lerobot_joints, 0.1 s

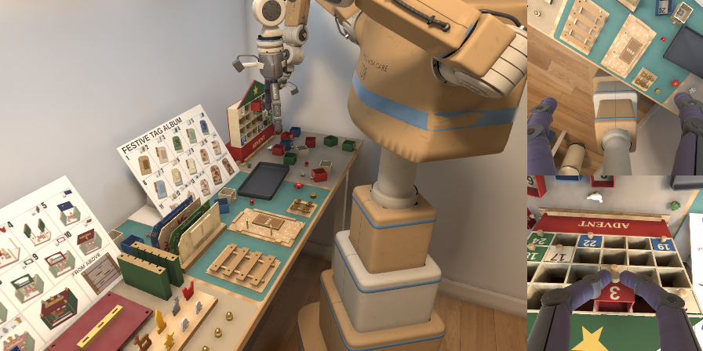R joints -34 136 -40 128 8 -29 65, 292 -564 218, 42 -28 -87, 56 83 1, 7, tips 0 -12 146, 0 12 147. L joints 123 -13 -100 76 -80 35 -91, 348 -11 380, 0 0 -100, 0 -100 0, 126, tips 0 75 146, 0 -74 147. Torso joints 625. Base. Camera 473 807 679, -10 -86 -49, -99 14 -5
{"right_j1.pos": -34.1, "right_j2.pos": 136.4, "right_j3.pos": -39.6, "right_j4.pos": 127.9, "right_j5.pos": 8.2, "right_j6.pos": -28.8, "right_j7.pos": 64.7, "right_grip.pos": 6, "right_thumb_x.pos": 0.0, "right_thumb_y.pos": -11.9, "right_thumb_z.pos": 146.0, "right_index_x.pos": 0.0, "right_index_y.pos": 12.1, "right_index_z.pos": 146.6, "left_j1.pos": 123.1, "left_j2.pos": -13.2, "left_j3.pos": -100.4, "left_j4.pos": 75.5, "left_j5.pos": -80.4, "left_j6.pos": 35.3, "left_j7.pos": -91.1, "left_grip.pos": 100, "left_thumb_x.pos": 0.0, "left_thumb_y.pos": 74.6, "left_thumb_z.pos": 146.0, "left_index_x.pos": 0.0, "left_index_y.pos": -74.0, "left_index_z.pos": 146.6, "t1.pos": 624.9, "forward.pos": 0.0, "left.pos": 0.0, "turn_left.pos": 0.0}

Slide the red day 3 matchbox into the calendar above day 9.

{"right_j1.pos": -33.8, "right_j2.pos": 135.8, "right_j3.pos": -38.1, "right_j4.pos": 125.7, "right_j5.pos": 6.0, "right_j6.pos": -26.9, "right_j7.pos": 65.6, "right_grip.pos": 0, "right_thumb_x.pos": 0.0, "right_thumb_y.pos": -8.7, "right_thumb_z.pos": 144.7, "right_index_x.pos": 0.0, "right_index_y.pos": 6.9, "right_index_z.pos": 144.6, "left_j1.pos": 123.1, "left_j2.pos": -13.3, "left_j3.pos": -100.4, "left_j4.pos": 75.4, "left_j5.pos": -80.4, "left_j6.pos": 35.4, "left_j7.pos": -91.2, "left_grip.pos": 100, "left_thumb_x.pos": 0.0, "left_thumb_y.pos": 74.6, "left_thumb_z.pos": 146.0, "left_index_x.pos": 0.0, "left_index_y.pos": -74.0, "left_index_z.pos": 146.6, "t1.pos": 624.6, "forward.pos": 0.0, "left.pos": 0.0, "turn_left.pos": 0.0}
